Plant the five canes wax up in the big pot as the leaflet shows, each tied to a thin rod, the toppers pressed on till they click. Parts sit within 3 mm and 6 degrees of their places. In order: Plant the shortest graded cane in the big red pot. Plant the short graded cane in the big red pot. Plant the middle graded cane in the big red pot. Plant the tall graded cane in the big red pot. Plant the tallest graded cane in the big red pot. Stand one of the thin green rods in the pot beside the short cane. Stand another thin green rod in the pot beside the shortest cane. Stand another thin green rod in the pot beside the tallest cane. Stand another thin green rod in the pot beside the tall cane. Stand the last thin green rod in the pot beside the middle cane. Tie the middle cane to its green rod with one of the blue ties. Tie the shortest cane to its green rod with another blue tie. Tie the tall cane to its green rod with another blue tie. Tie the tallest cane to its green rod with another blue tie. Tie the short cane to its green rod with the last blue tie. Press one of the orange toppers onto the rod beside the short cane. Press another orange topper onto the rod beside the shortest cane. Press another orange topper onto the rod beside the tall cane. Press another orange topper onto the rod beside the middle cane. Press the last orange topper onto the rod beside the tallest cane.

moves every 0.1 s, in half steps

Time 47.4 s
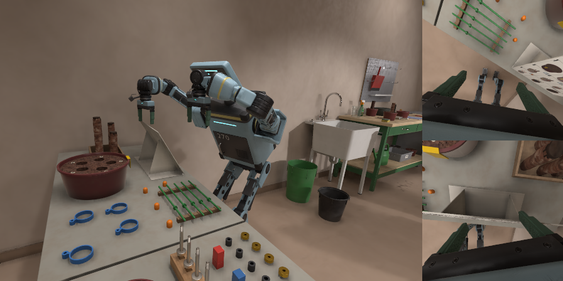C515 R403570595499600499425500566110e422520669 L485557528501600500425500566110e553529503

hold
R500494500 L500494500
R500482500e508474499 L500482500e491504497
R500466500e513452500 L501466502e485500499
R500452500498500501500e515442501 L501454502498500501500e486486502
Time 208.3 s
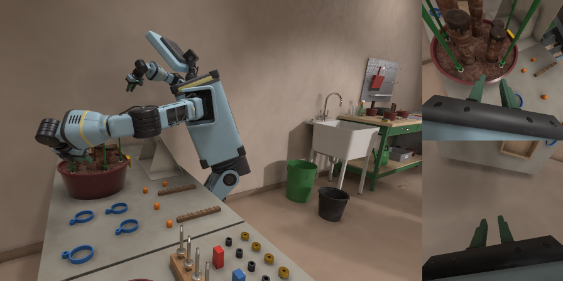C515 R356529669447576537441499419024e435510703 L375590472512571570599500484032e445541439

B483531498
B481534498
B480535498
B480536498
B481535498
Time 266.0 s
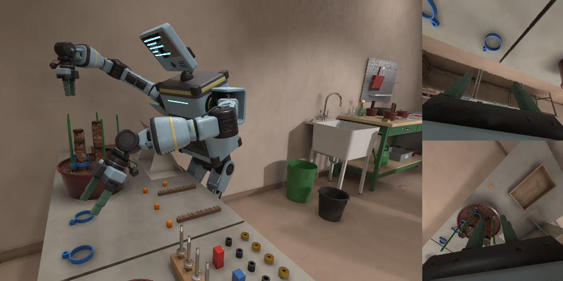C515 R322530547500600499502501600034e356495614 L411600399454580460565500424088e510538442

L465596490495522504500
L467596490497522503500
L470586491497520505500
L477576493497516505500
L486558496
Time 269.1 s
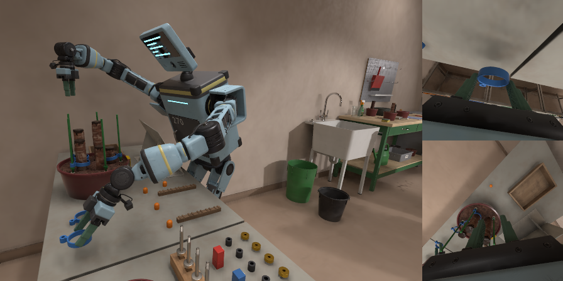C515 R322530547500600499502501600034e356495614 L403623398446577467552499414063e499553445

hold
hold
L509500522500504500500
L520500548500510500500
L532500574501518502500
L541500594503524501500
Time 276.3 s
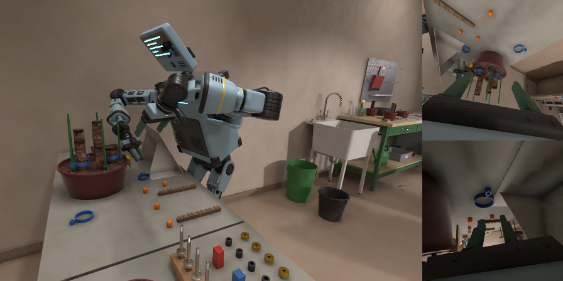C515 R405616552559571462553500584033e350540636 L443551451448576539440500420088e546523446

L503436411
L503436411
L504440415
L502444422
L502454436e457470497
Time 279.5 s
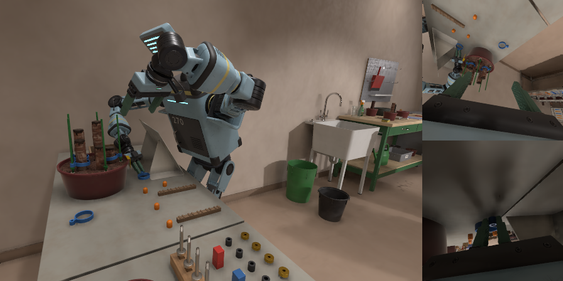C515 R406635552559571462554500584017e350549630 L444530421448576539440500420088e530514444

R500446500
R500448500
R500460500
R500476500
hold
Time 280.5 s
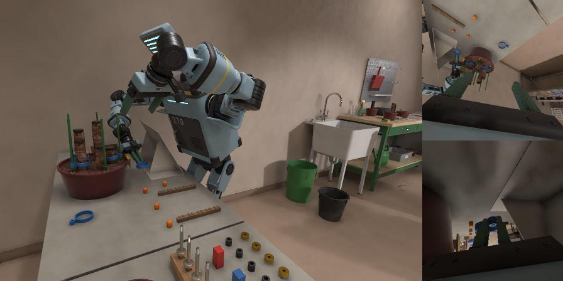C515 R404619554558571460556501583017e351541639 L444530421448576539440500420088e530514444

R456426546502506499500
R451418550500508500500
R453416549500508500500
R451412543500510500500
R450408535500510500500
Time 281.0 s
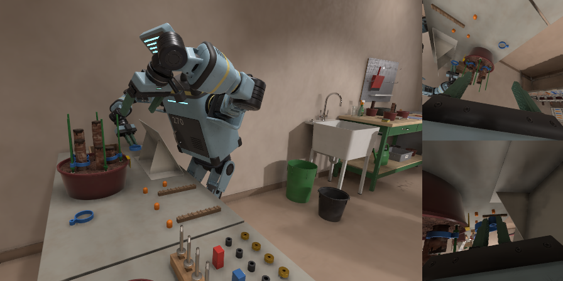C515 R391597567554571456562501578017e364536665 L444530421448576539440500420088e530514444

R450404520503510501500
R449402506503510501500
R452400488500510500500
R455402472500510500500
R461406456500510500500
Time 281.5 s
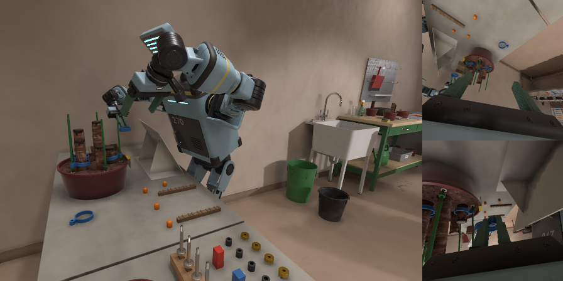C515 R379571567549572451570501572016e368534670 L444530421448576539440500420088e530514444

R464408442500510500500
R468414435501508502500e459458440 Le498500501
R470416432501508502500e465454436
R471422436500510500500e470454440
R475436443500508500500e478462446
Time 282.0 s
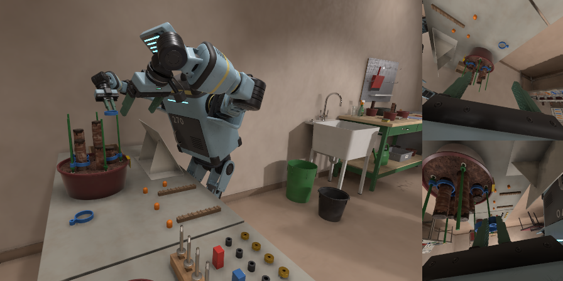C515 R371549553545573448575501567016e358524654 L444530421448576539440500420088e530514444

R482460457498506501500
R488490476
R494498489498502501500
hold
hold
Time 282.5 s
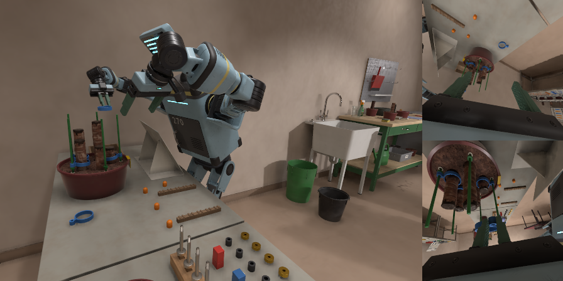C515 R367543545543572446577502564016e355520649 L444530421448576539440500420088e530514444

hold
R486502494
R471502488
R458504482501500502500
R453504479
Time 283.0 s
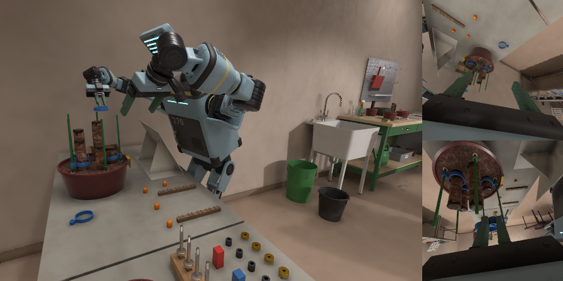C515 R363543543543572446577502564016e354520646 L444530421448576539440500420088e530515444

R461502483
R473502488
R487506494
R495514497
R500518500
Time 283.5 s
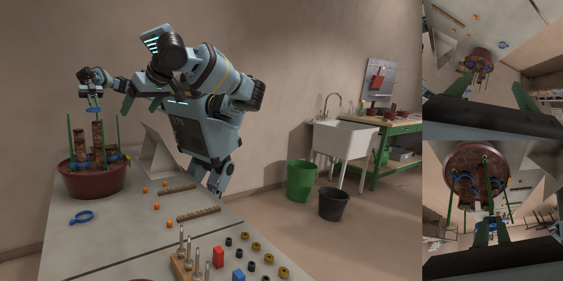C515 R355544540542573446577502564016e353520642 L444530421448576539440500420088e530514444

R500520500
R500518500
R500514500
R500508500
hold
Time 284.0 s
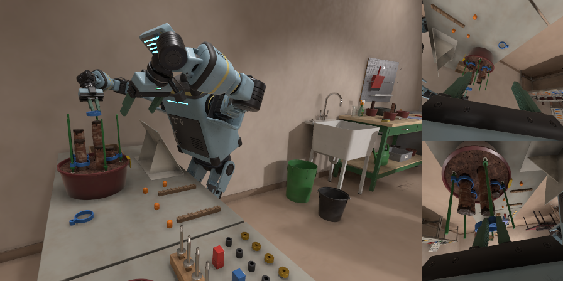C515 R356549540542573446577502564016e353521643 L444530421448576539440500420088e530515444

hold
hold
R500522500
R500546500e500510506
R501570502e501514508
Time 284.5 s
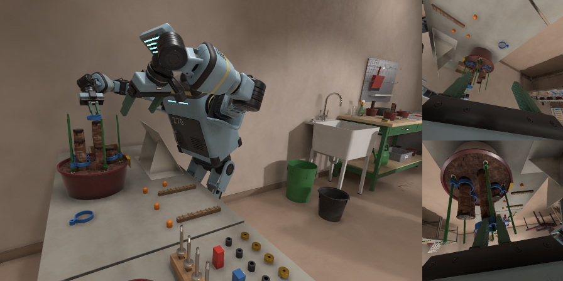C515 R356554540542573446577502564016e353523643 L444530421448576539440500420088e530514444

R501582502e500520506
R501590502e498524501
R502590499
R502588499
R503592501
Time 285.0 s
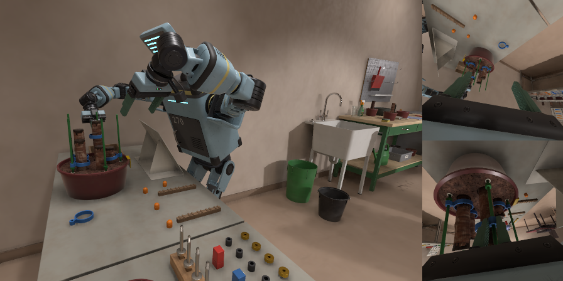C515 R356579540542573446577502564017e352529643 L444530421448576539440500420088e530514444

R503588501
R501582502
R501566502
R500550500e496508489
R500536500
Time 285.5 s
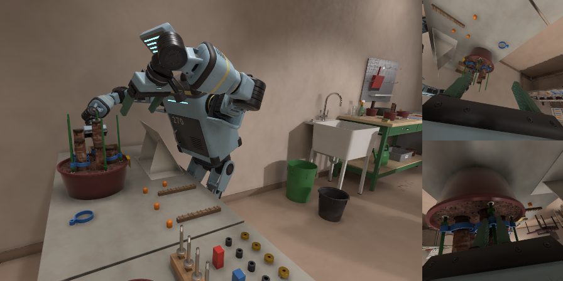C515 R356598540542573446577502564017e351535641 L444530421448576539440500420088e530514444

R500524500
R501514502
R500502500500500500517 L500500500
R500502500
hold
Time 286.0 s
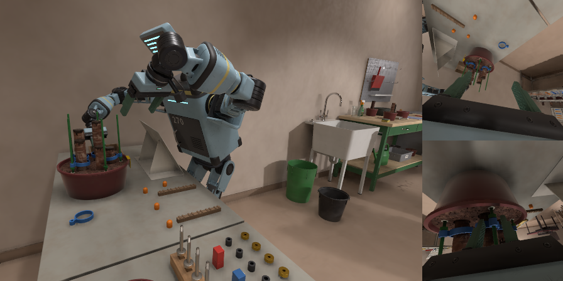C515 R356600540542573446577502564034e351535640 L444530421448576539440500420088e530514444

hold
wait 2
R491486511
R478472524
R462454531506500504500
R451444531514498510500
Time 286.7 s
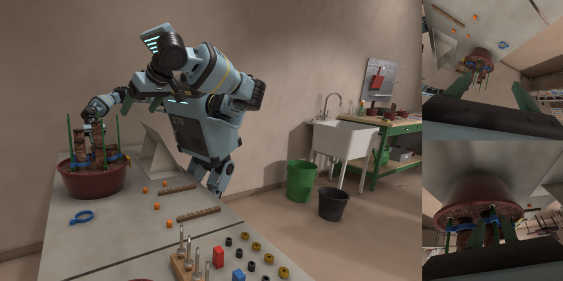C515 R353596543542573447577502564034e352534644 L444530421448576539440500420088e530514444

R449444517520498517500
R451452503526496521500
R451454497529496524500
R451452497529496524500e489458453
R451452497527496525500e492454450 Le503496503
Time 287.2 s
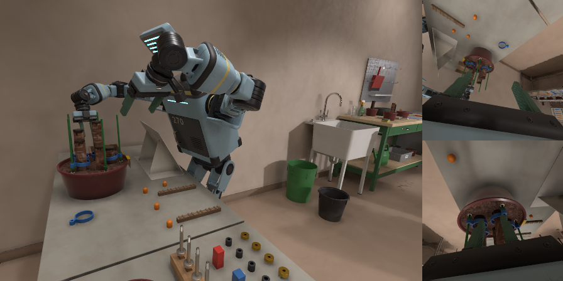C515 R339581546527590467575502566034e350525637 L444530421448576539440500420088e530514444

R451452497527496525500e494456449
R449448498527496525500e498456448
R451456499526498523500e499460446
R454456496524498522500
R460462498521496520500
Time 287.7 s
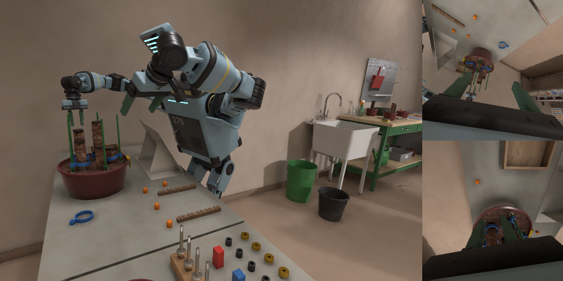C515 R327569546509599488573501568034e350514623 L444530421448576539440500420088e530513445

R471472501516498516500
R481478500509500510500
R490488501506500504500
hold
hold
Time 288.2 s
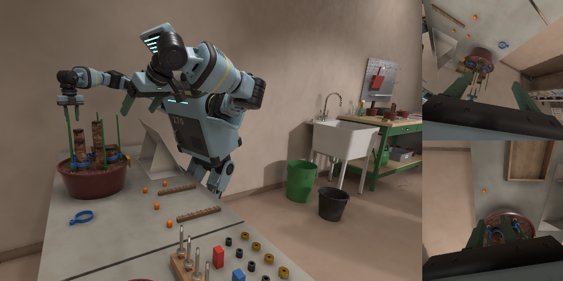C515 R321563546500600499572501569034e350510618 L444530421448576539440500420088e530513444

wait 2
B500500496
B499500482
B499500464
B499500448
R498502501 B499500440
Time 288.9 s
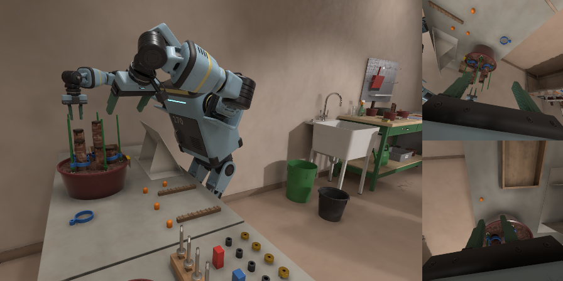C515 R319563562499600499578501562034e355510631 L430530426452576543433500426088e518513441

B499501439
B499501446
B499500458
B499500477
hold
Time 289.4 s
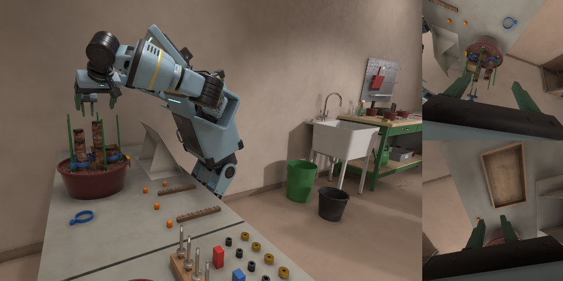C515 R319563590499600499588501548034e366510652 L405530437460576551421500438088e494513437

hold
hold
hold
hold
L497516503497506497500
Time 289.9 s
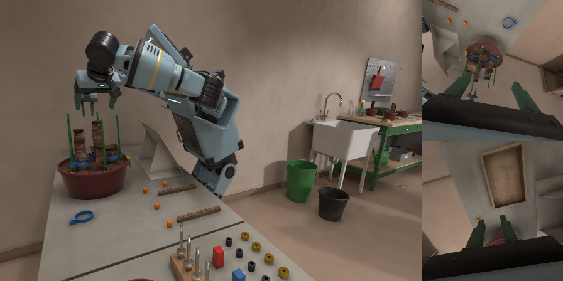C515 R319563590499600499588501548034e366510652 L405530438460576551421500438088e494513437

L493536504494514496500
L487562506489522493500
L484576509487528492500
L480584511484530490500
L480586511482532491500
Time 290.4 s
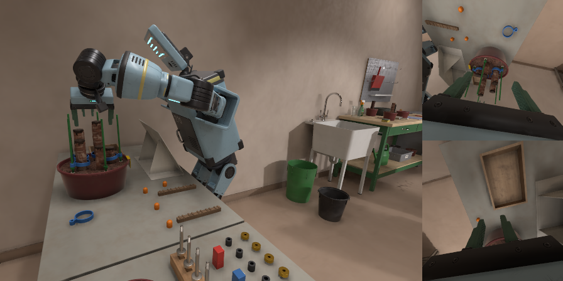C515 R319563590499600499588501548034e366510652 L402544439474582550411500454088e486517438

L482586510483532493500
L482584508483532493500e459514511
L480586509482530495500e457514510
L480584509480530496500e461518510
L480584509480532498500e459522511
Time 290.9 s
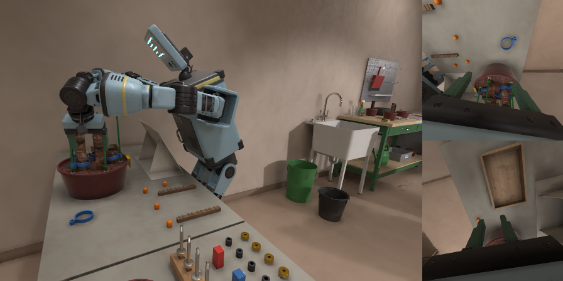C515 R319563590499600499588501548034e366510652 L396569442494592539401500484088e474521441

L479584507482532497500
L477584507481532500500
L477586507481532500500
L477584505482530502500
L477584505480530504500
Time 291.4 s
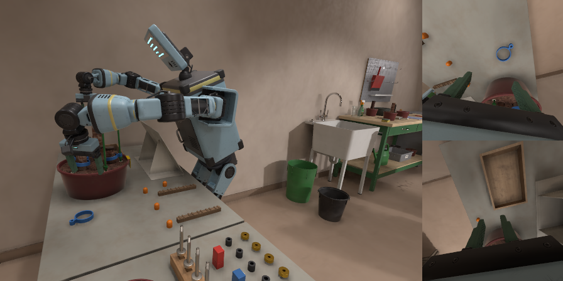C515 R319563590499600499588501548034e366510652 L391590444503597525401501511088e464529445

L477582505480532504500
L475584508482532504500
L475584506483532506500
L475580506482530508500e476528516
L477578505483526507500e478526518
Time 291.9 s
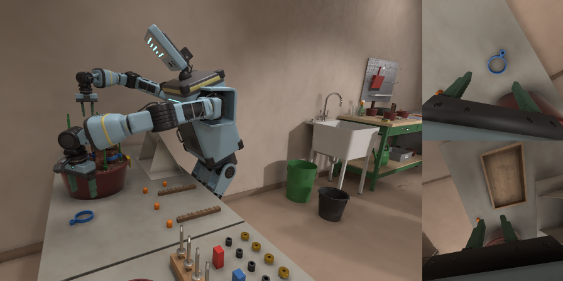C515 R319563590499600499588501548034e366510652 L385612446504600508408500540088e456538449

L481572506487522506500
L489558504493514504500
L496540501
L499520498
L500506500
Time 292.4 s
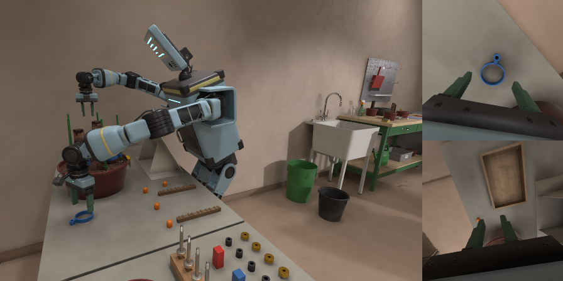C515 R319563590499600499588501548034e366510652 L381628447501600500415500552088e453544453

hold
hold
L501512502
L501526504
L501538504
L501540502
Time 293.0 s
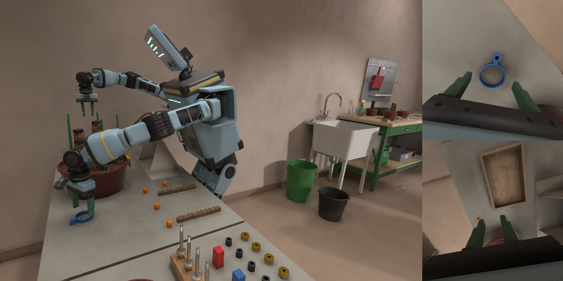C515 R319563591499600499588501548034e366510652 L381633447500600500414500552088e452547454

L501536502
L500526500
L500512500
hold
L500500500
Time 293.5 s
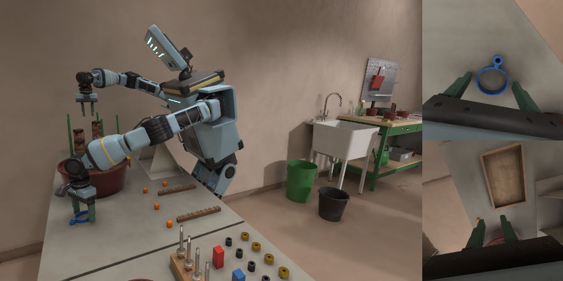C515 R319563590499600499588501548034e366510652 L381638448500600500414500552088e451551455

L500500500500500500460
L500500500500500500460
L500500500500500500460
L500500500500500500460
L500500500500500500490
L500500500500500500490
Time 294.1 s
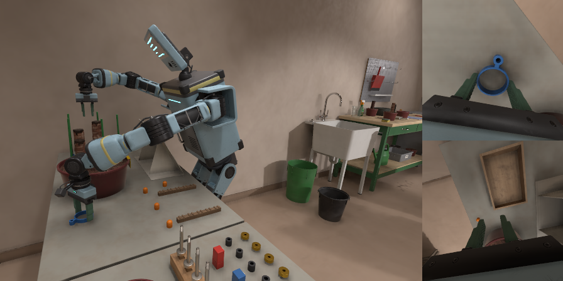C515 R319563590499600499588501548034e366510652 L381638448500600500414500552063e451551455

L500492500500500500490
L500476500
L500458500
L500446500
L500448500
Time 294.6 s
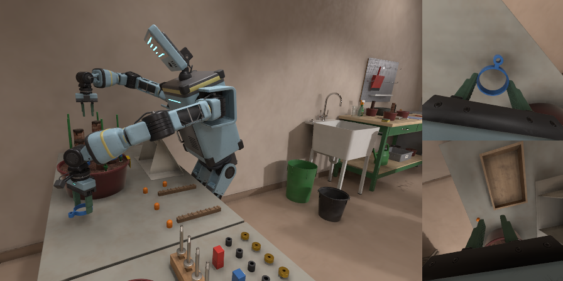C515 R319563590499600499588501548034e366510652 L381629448500600500414500552063e453546453

L500460500
L500476500
L500490500
hold
hold
hold
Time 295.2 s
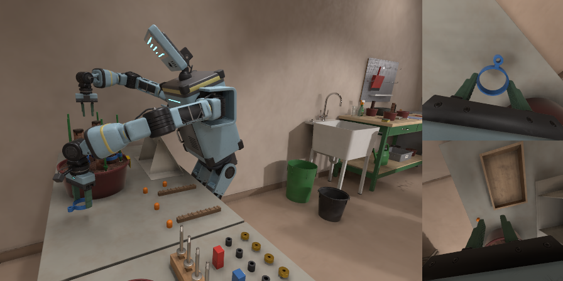C515 R319563590499600499588501548034e366510652 L381625448500600500414500552063e454543452

L513500508500494500500
L531502517500486500500
L551504528500478500500e543480469
L567506537500472500500e552478466
L575506543502468499500e557480467
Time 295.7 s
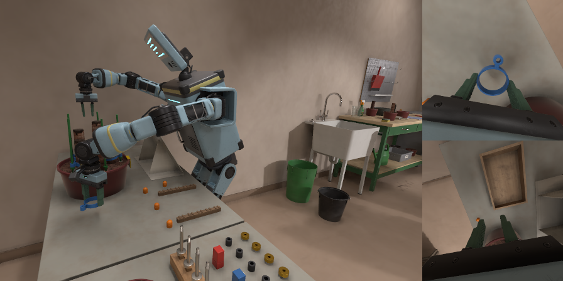C515 R319563590499600499588501548034e366510652 L391625453500600500408500538063e462539446

L577504544502466499500
L577506544502466499500
L574506541502468499500
L567512537502472499500
L554518531500476500500
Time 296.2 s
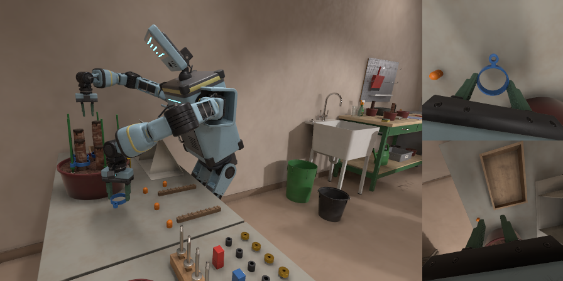C515 R319563590499600499588501548034e366510652 L411627464500600501400500510063e476537439

L533524519499484498500
L513526508
L503518501
L500506500
hold
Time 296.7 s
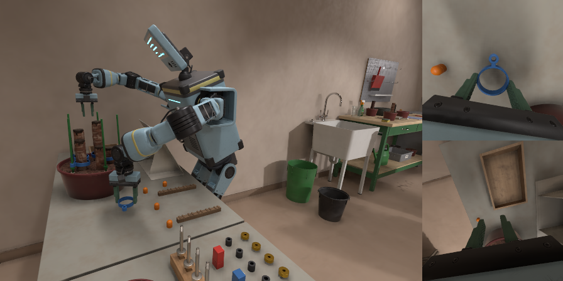C515 R319563590499600499588501548034e366510652 L416632466501600500400501503063e478539439

hold
hold
L500514500
L500526500
L500532500
L499528498
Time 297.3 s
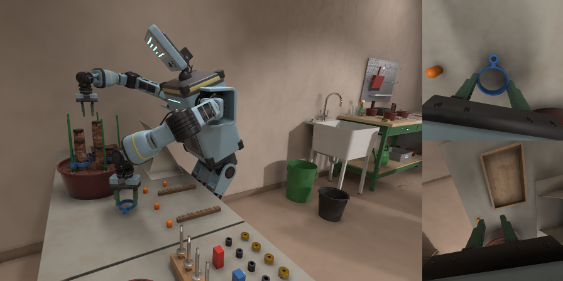C515 R319563590499600499588501548034e366510652 L416636467501600501400501503063e477542439

L500518500e492502502
hold
hold
hold
L500504500502500499525
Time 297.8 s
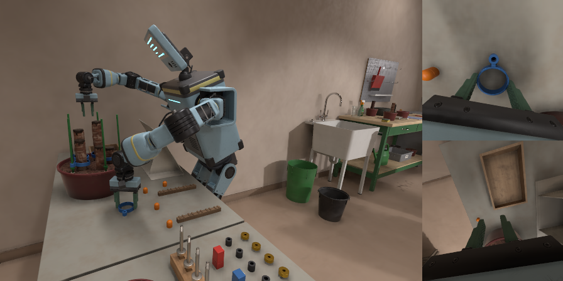C515 R319563591499600499588501548034e366511652 L416638467500600500400500503063e475542440

hold
hold
hold
hold
hold
L500488500
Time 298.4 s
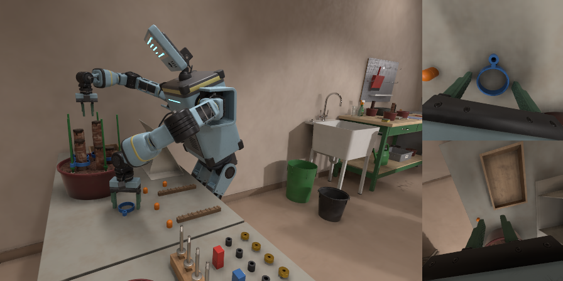C515 R319563591499600499588501548034e366511652 L416638467501600501400501503088e475542440

L500466500
L499448498504500501494
L500438494515500501500
L503448489525500500488
L499470485534500500500
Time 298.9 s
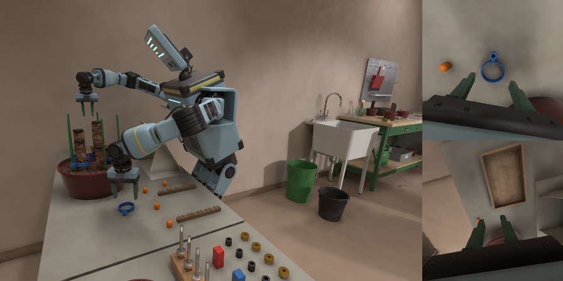C515 R319563591499600499588501548034e366510652 L416625465500599514400500503073e482537437

L499490484537500498491
L498494482538500500500
L501494483538500500491
L501492483538500500500
L501492483537500498491
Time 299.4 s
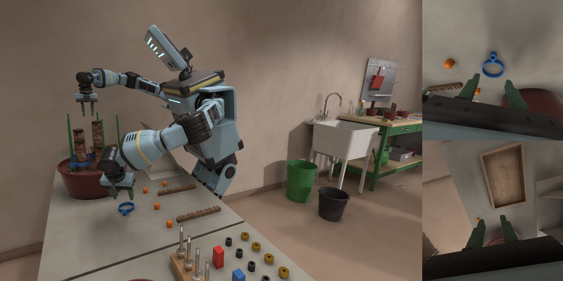C515 R319563590499600499588501548034e366511652 L416623460501588547400500502049e486543437

L498492482537500498500
L499494484535500499492
L501498483534500500500
L500510487525500500500
L500524494513500500500
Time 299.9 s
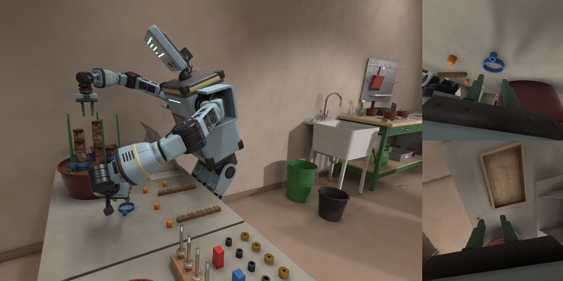C515 R319563590499600499588501548034e366511652 L415623456501571570400500502038e482551439

L499524498504500501500
L500514500
hold
L500500500
hold
L500506500
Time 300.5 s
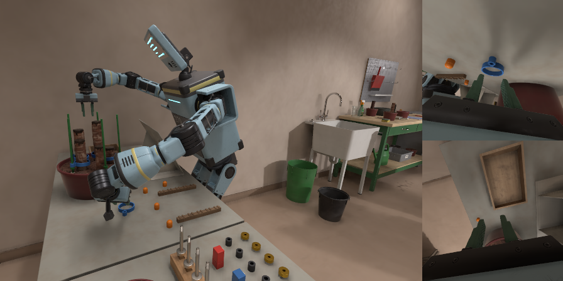C515 R319563590499600499588501548034e366511652 L415626456501571571400500502038e480553440

L500518500500498500500
L501532502
L499540503e485516511
L500540500
L499530498
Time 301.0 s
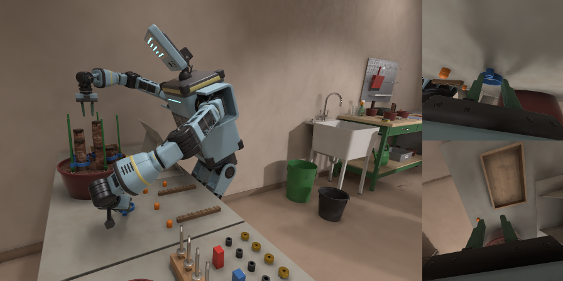C515 R319563590499600499588501548034e366510652 L415635456501570571400500502038e478557442

L500520500
hold
hold
L500500500500500500461
hold
hold
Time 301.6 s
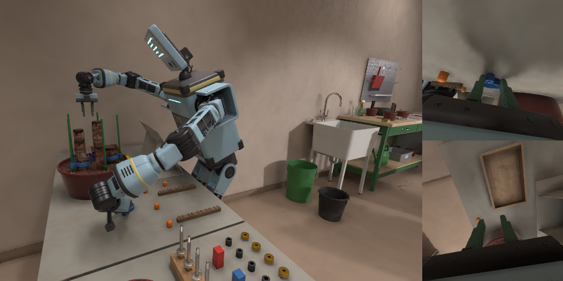C515 R319563590499600499588501548034e366510652 L415636456501570571400500501024e477559443

hold
hold
hold
L500498500
L500484500
L500466500
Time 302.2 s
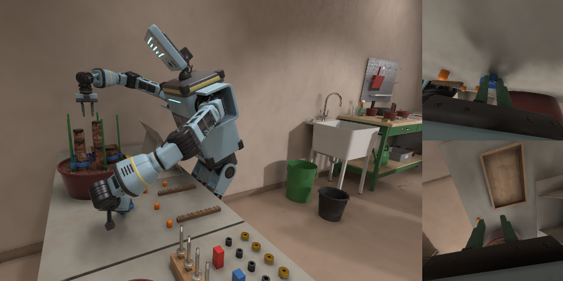C515 R319563590499600499588501548034e366510652 L415635456501570571400500501016e477558442

L500450500
L502446499
L500452500
L500468500
L500484500
